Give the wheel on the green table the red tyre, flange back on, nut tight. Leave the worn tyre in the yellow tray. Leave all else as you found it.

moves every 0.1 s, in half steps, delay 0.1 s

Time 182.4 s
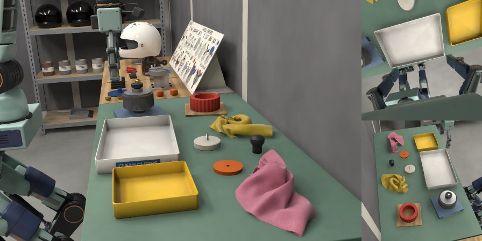C518 R450554536500600500514500401138e371473573

hold
B505501500
B518503500
B534505500
B543506500
B541506500
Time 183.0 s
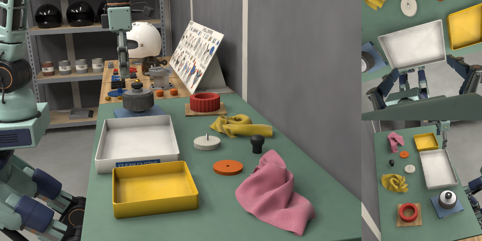C518 R460554538500600500514500401138e378473575

B531504500
B514502500
hold
hold
hold
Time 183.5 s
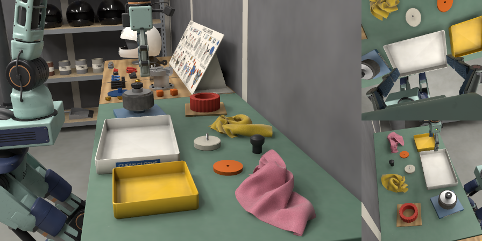C518 R470554541500600499514499401138e391473578

hold
hold
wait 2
Re495500488
hold
Re493500482
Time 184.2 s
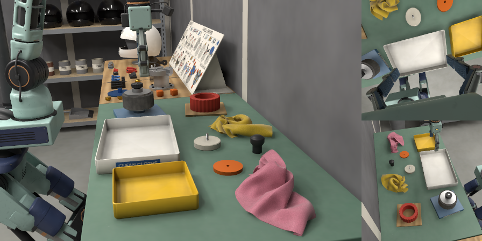C518 R470554541500600499514500401138e390473577

hold
Re493500484
hold
Re493500482
hold
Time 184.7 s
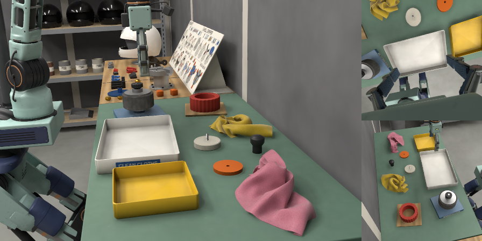C518 R470554541500600499513499401138e389473574

Re493502480
Re493502478
Re493502478
Re495502480
R500502502e495502478
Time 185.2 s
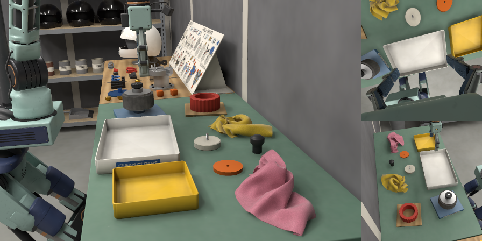C518 R470554541500600499514499401138e387473569

Re493504474
Re492506472
Re492506470
Re492506466
Re492510460
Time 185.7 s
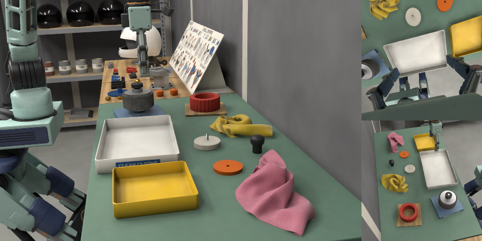C518 R470554541500600499513499401138e385474562

Re494512456
Re493516452
Re493520446
R500502502500500502460e495522444
R497504518500518502460e497508478
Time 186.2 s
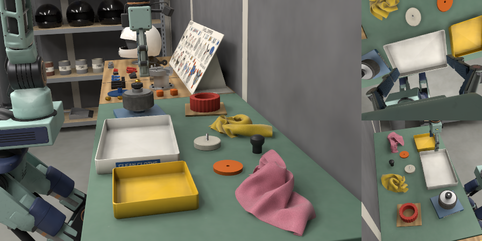C518 R470554541500600499513499401138e382478550

R492508541500540500460e493488524
R486510571500566500460e490472567
R483514589500586500460e489466593
R482516599500596500460e490470605
R480516601500600500471e488476609
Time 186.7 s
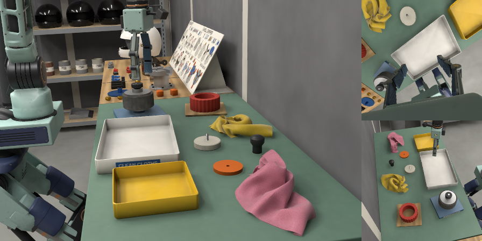C518 R467556555500600499468499405089e380474559

R480518601502602500500
R482518599502600500500
R482516599502600500500
R482516599502600500500e484502599
R482516599502600500500e485512619
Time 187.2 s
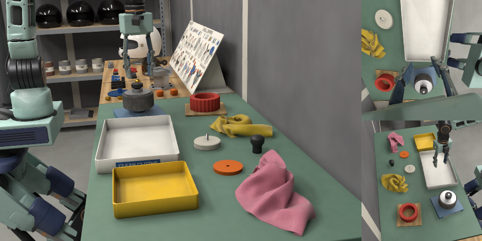C518 R462561582500600500405500470060e377470587

R482518601500602500500
R480518601500602500500
R482516601502600500500
R482516599502598500500
R481516597502596500500
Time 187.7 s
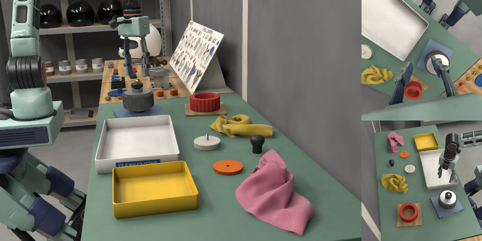C518 R457566609500600499420501560060e371478621

R486512577502576500500
R491508553502554502500
R496504528502530502500
R499502510502510500500
hold
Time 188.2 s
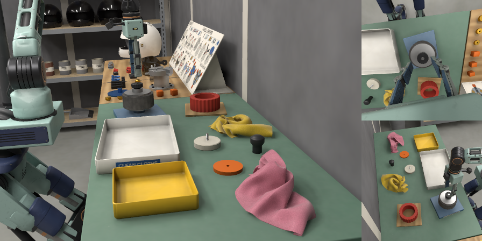C518 R453569628500600499470501595060e367490641

hold
hold
hold
hold
R498514502
R498530502
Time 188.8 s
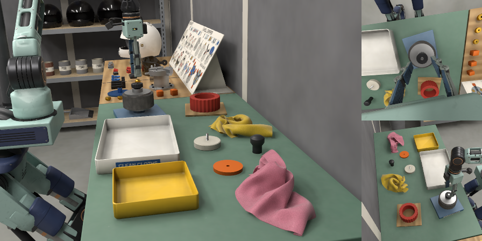C518 R453570628500600500470500595060e367490640

R498542502
R500546500
R500538500
R500526500
R500512500
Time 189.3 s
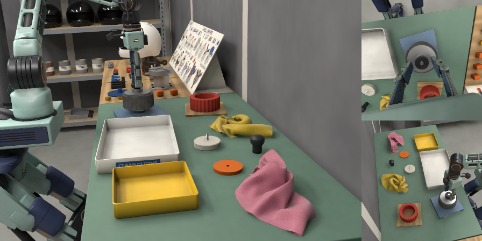C518 R453580628500600500470500595060e368491643

R500504500
hold
hold
R500500500500500500460
R500500500500500500460
R500500500500500500460
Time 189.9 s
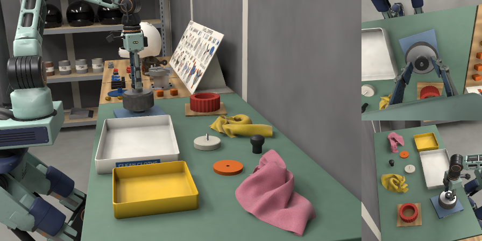C518 R453581628500600500470500595058e368492643

R500500500500500500460
R500500500500500500460
R500500500500500500490
R500500500500500500490
R500500500500500500490
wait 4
R500500500500488500500
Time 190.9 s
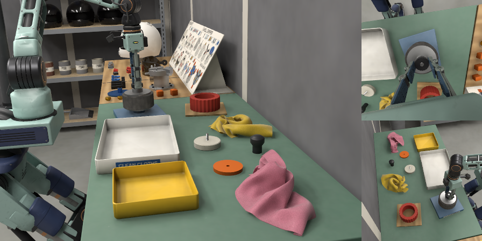C518 R453581628500600500470500595043e368492643

R500500500500468500500
R500500500500434500500
R500500500500404500500
R498500500500392500500
R498500500500390500500
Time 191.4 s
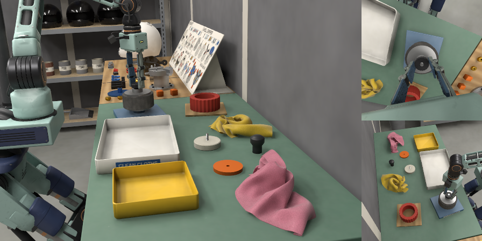C518 R453581628500600500424500565043e369486635

R498500500500388500500e514460423
R498502502500390500500
R496502502500388500500
R496502502502390500500
R496502500502388500500e518478435
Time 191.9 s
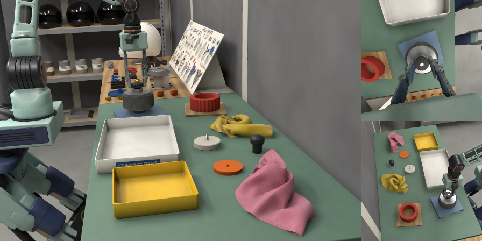C518 R454581628500600499406500467043e373476617

R496502500502388500500
R494502500502388502500
R494502500502388502500
R494502500502390502500e510494469
R494502500502388502500
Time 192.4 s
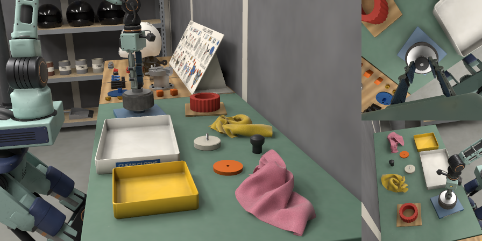C518 R454581628501600500482500402043e377473606

R494502500500390502500
R494502500500390502500
R494502498500388502500
R494502498500388502500
R494502498500390502500
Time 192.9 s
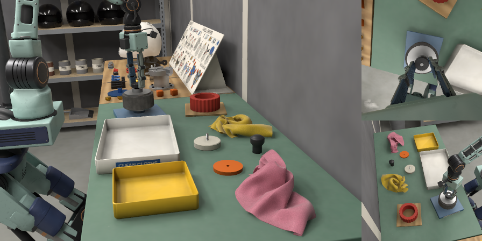C518 R454581628501600500576500435043e379472601

R494502498500390500500
R496502498500390500500
R496502498500390500500
R496502498498388500500e498500504
R496502498498390500500
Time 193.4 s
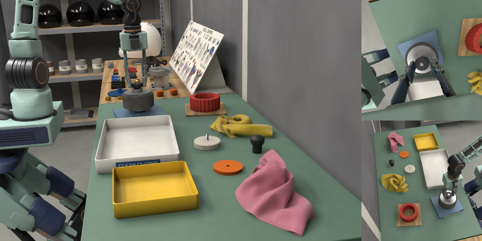C518 R454581628500600501595500532043e379472600

R496502498500404500500
R496502498500422500500
R498502498500456500500
R498502498500486500500
hold
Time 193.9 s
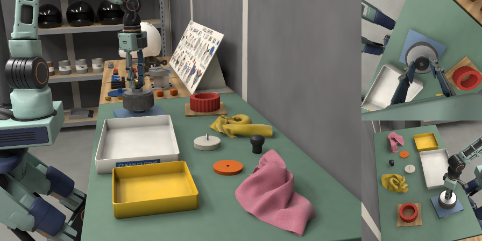C518 R453580628500600500554500584043e379472600

hold
R498502498500514500512
R498502498500532500500
R498502498500566500500
R500500500500596500500
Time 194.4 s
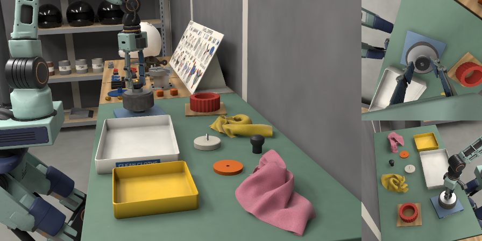C518 R453581628500600500567500574055e379472600

R500500500500608502500
R500500502500612500500
R500500500500612500500
R500500500500612500500
R500500500500612500500e490508531
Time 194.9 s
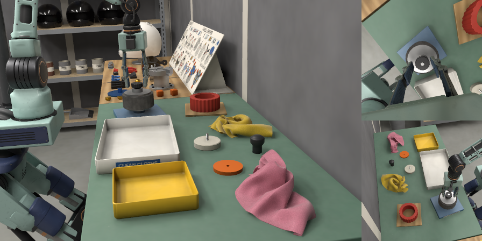C518 R453581628500600500598500481055e377473605

R500500500500610500500
R500500500500610500500
R500500500500610500500
R500500500500612500500
R500500500502610502500
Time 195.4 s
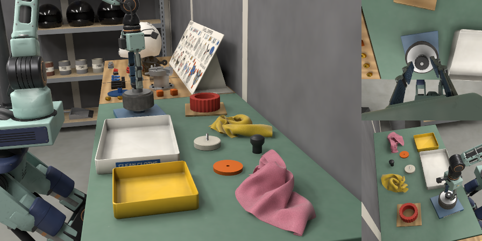C518 R453581628500600500533500406055e372476618

R502500500502610500500
R502500500500612500500
R500500500500612502500
R502500500500610502500
R502500500500610500500
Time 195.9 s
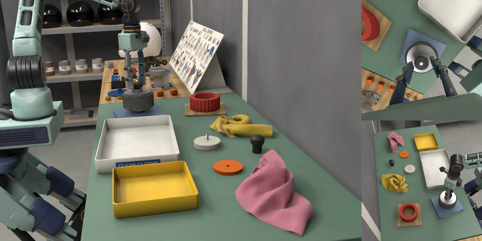C518 R453581628500600500435500424055e369487637

R500500500500610500500
R500500500500612500500e503558560
R500500500500610500500
R500502500500610500500e509560550
R500502498502610502500
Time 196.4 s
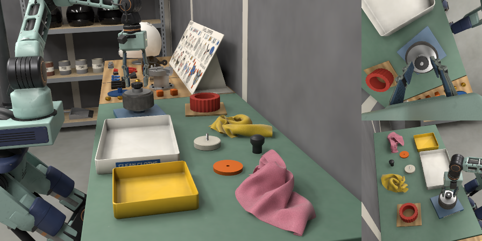C518 R453581628501600500402501518055e369502653

R500500500502610502500e516558541
R500498500502608500500
R500500500500596500500
R500502500500576502500e513540521
R500500500500544502500
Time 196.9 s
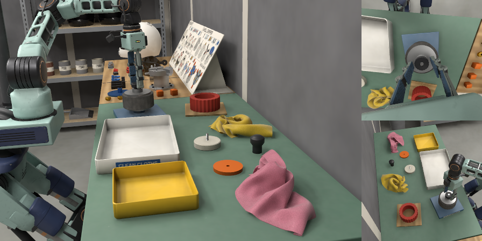C518 R453581628500600500458500591055e372516663

hold
hold
R500502500500500500500
hold
R500500500
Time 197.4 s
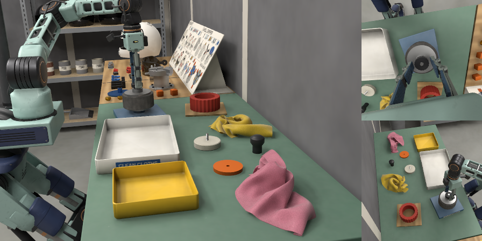C518 R453581628500600500471500596055e373519665

R500500500500496500460
R500500500500486500460
R500500500500470500460
R500500500500436498460
R500500500500404498490e486454473
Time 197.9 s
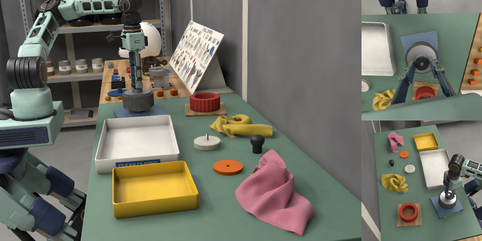C518 R453581628500600500455500589043e373518664

R500500500500392500490
R500500500498388500490
R500500500500388500500e488444459
R500500500500388500500
R500500500500390498500
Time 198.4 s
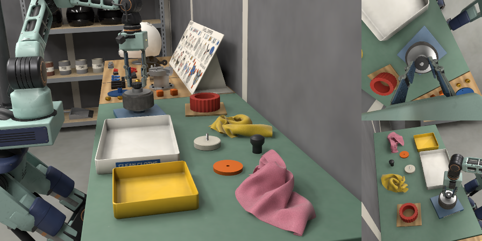C518 R453581628500600500400500508042e370503654

R500500500500390500500
R498500500500390500500e499446442
R498500500502390500500
R498500500502388500500
R498500500500390500500
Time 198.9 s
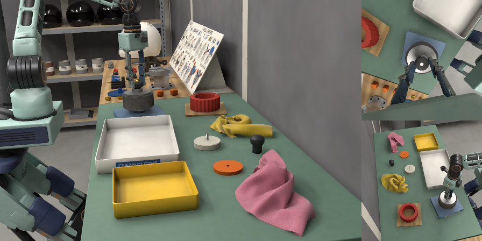C518 R453580628500600500443500418042e369488639

R498500500500388500500e512458431
R498500500500390502500
R498500500500388502500
R498500500500390502500
R498500500500390500500
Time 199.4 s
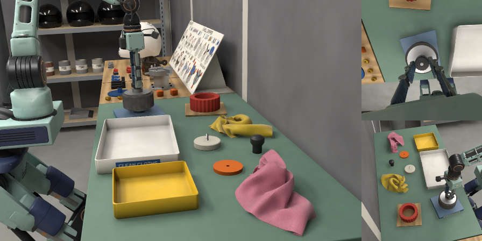C518 R454580628501600500543500410042e372477620

R498502500500388500500
R498502500500390500500
R498500500500390500500
R498500500500390500500
R498500500500390500500
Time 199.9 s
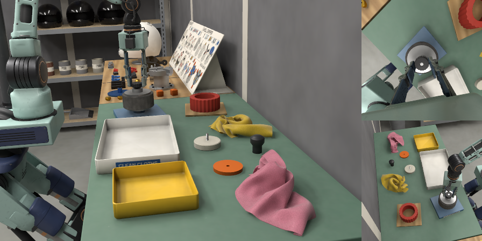C518 R454580628500600500600500492042e377473606

R498500500500390500500
R498500500500392500500e507498480
R498500500500404500500
R498500500500422500500
R498500500500456500500
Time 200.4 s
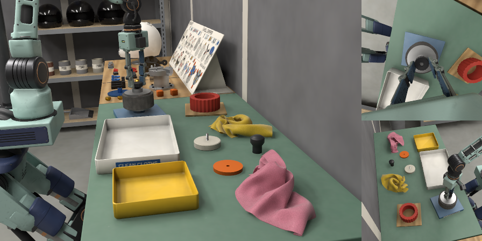C518 R453580628500600500564500577042e379472602

hold
hold
R500500500502514500512
R500500500500532500500
R500500500500566500500e498500504
